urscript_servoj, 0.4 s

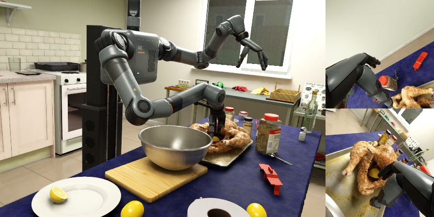R joints 34 18 -51 102 51 -72 -25, 461 104 126, 4 -3 -100, 1 100 -3, 66, tips 17 5 124, 27 88 125, 6 88 125, -13 40 67. L joints 46 65 -19 122 61 -97 49, 571 235 445, 0 0 -100, -100 0 0, 96, tips 17 13 122, 29 -106 123, 6 -107 125, -18 -107 121. Torso joints 709. Base. Camera 746 -1129 509, -41 89 -22, 90 43 6
servoj([0.5887, 0.3087, -0.8907, 1.7828, 0.8924, -1.2580, -0.4382]) # right
rq_move(79) # right
set_thumb([0.017, 0.005, 0.124]) # right
set_index([0.027, 0.088, 0.125]) # right
set_middle([0.006, 0.088, 0.125]) # right
set_ring([-0.013, 0.040, 0.067]) # right
servoj([0.8111, 1.1305, -0.3388, 2.1251, 1.0594, -1.6862, 0.8635]) # left
rq_move(0) # left
set_thumb([0.017, 0.013, 0.122]) # left
set_index([0.029, -0.106, 0.123]) # left
set_middle([0.006, -0.107, 0.125]) # left
set_ring([-0.018, -0.107, 0.121]) # left
set_torso([0.709])
set_base([0.000, 0.000, 0.0000])

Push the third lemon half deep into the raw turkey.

servoj([0.6475, 0.3227, -0.9257, 1.7839, 0.8558, -1.3577, -0.4011]) # right
set_base([0.000, 0.000, -0.0004])
